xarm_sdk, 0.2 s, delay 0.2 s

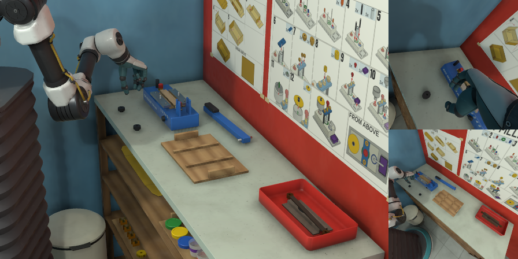R 492 -344 95, 0 -1 -100, 85 -52 0, 36, tips 14 21 124, 24 72 125, 6 72 125, -10 40 65, -22 39 59. Base. Camera -1464 -777 859, 90 10 -42, 11 -99 0
arm.set_servo_cartesian([492.0, -344.0, 94.7, 179.9, 0.4, 58.4])
arm.set_gripper_position(319)
arm.move_thumb(14.4, 21.0, 124.0)
arm.move_index(23.7, 72.1, 125.5)
arm.move_middle(6.4, 72.1, 125.3)
arm.move_ring(-9.6, 39.7, 64.8)
arm.move_little(-21.6, 39.2, 59.4)
base.move(0.0, 0.0, 0.0)

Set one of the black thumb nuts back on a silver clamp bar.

arm.set_servo_cartesian([506.9, -302.0, 48.1, 179.7, -0.1, 67.7])
arm.move_thumb(14.6, 21.1, 124.0)
arm.move_index(23.7, 72.1, 125.4)
arm.move_middle(6.4, 71.6, 125.2)
arm.move_ring(-9.6, 40.4, 65.5)
arm.move_little(-21.6, 39.2, 59.5)
